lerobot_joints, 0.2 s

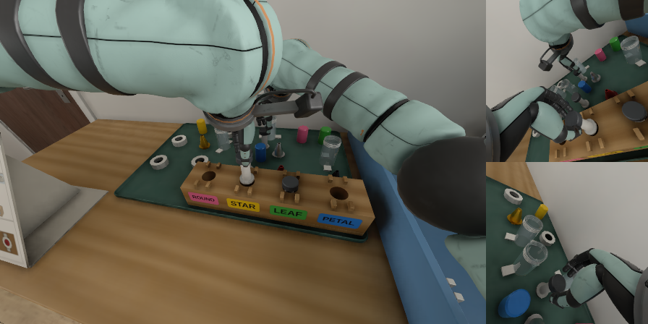R joints 120 14 -61 31 97 -79 37, 725 91 941, 0 0 -100, 87 50 0, 41, tips 13 12 105, 17 66 106, 3 66 105. L joints 145 62 -92 116 125 -110 138, 516 99 998, 1 0 -100, -94 -34 0, 26, tips 13 -20 105, 18 -59 105, 3 -59 105. Torso joints 97. Base. Head 14 21. Camera 267 24 1198, 73 23 -64, 23 -97 -8
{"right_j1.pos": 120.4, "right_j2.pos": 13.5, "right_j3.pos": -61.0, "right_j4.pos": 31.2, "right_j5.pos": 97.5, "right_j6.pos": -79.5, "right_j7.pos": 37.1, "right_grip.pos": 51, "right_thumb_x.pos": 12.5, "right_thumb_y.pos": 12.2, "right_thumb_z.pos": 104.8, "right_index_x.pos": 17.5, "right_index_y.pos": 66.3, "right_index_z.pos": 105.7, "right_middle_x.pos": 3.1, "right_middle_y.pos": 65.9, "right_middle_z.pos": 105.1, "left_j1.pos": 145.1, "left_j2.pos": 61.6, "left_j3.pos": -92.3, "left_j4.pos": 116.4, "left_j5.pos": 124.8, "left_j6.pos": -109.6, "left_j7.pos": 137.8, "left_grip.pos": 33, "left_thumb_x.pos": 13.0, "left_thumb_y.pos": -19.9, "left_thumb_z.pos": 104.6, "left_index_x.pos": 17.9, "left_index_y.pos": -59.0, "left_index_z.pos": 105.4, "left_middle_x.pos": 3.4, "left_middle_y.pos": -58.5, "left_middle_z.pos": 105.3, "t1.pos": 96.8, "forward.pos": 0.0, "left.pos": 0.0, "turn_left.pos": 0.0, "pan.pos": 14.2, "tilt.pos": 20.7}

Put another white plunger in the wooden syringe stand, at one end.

{"right_j1.pos": 119.2, "right_j2.pos": 14.1, "right_j3.pos": -61.3, "right_j4.pos": 33.2, "right_j5.pos": 96.7, "right_j6.pos": -78.8, "right_j7.pos": 38.1, "right_grip.pos": 36, "right_thumb_x.pos": 12.5, "right_thumb_y.pos": 19.1, "right_thumb_z.pos": 104.8, "right_index_x.pos": 17.5, "right_index_y.pos": 61.4, "right_index_z.pos": 105.7, "right_middle_x.pos": 3.1, "right_middle_y.pos": 60.9, "right_middle_z.pos": 105.1, "left_j1.pos": 144.3, "left_j2.pos": 61.6, "left_j3.pos": -92.6, "left_j4.pos": 117.4, "left_j5.pos": 123.6, "left_j6.pos": -108.9, "left_j7.pos": 138.4, "left_grip.pos": 14, "left_thumb_x.pos": 14.0, "left_thumb_y.pos": -25.2, "left_thumb_z.pos": 103.6, "left_index_x.pos": 17.6, "left_index_y.pos": -54.1, "left_index_z.pos": 104.4, "left_middle_x.pos": 3.5, "left_middle_y.pos": -57.2, "left_middle_z.pos": 104.7, "t1.pos": 96.8, "forward.pos": 0.1, "left.pos": 0.0, "turn_left.pos": 0.0, "pan.pos": 14.2, "tilt.pos": 20.6}
